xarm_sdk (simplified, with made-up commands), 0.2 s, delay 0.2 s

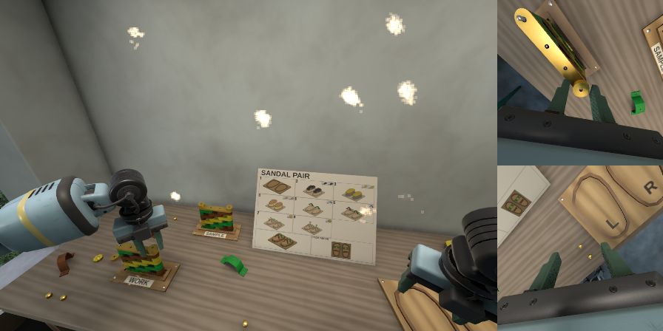R 425 -299 180, 23 -13 -96, -52 -85 -1, 66. L 471 343 132, 1 -1 -100, 64 -77 1, 33. Base. Camera 193 15 551, 89 15 -43, 16 -99 0
right.set_servo_cartesian([424.8, -299.2, 179.8, -179.7, -15.3, -31.3])
right.set_gripper_position(513)
left.set_servo_cartesian([471.2, 342.8, 132.4, 179.2, -0.4, 39.7])
left.set_gripper_position(257)
base.move(0.0, 0.0, 0.0)

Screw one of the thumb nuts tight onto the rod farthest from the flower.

right.set_servo_cartesian([424.9, -299.2, 180.0, -179.7, -15.3, -31.3])
left.set_servo_cartesian([471.3, 342.3, 133.2, 179.2, 0.6, 87.8])
base.move(-0.1, 0.0, 0.0)
